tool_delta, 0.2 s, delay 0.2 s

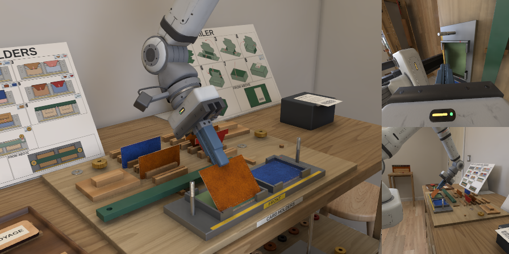R 45 275 610, 43 75 -51, -48 67 57, 0. Base. Camera 1191, -1 33 94, 100 2 0

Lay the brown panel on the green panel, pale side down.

R500501503500500500522
